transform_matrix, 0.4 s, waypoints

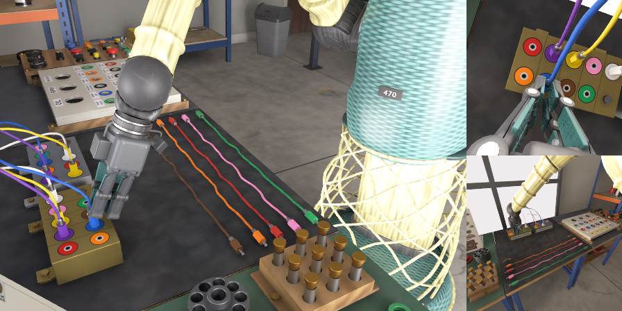R 889 -221 85, 39 -15 -91, -36 -93 0, 8. Base. Camera 1183 324 531, -66 -56 -51, -65 76 0
matrix: 0.847 -0.364 0.388 0.889 -0.332 -0.931 -0.150 -0.221 0.416 -0.002 -0.909 0.085; gripper: 0.008
base: 0.000 0.000 0.000

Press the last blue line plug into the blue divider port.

matrix: 0.847 -0.364 0.388 0.889 -0.332 -0.932 -0.148 -0.222 0.416 -0.003 -0.910 0.086; gripper: 0.035
